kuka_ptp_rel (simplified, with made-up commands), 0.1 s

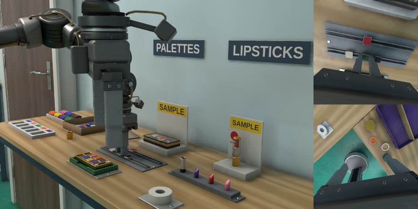R joints 140 38 -128 109 -75 34 153, 480 -323 1083, 0 0 -100, 0 -100 0, 110. L joints 104 19 -123 80 -64 18 -7, 603 217 867, 0 0 -100, 37 -93 0, 19. Torso joints 675. Camera 409 -807 1207, 28 94 -19, 96 -29 0

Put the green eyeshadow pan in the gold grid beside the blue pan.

L: PTP_REL {A1 0.88, A2 0.47, A3 0.48, A4 1.39, A5 -0.64, A6 0.07, A7 0.66}
L: GRIP(16.3)
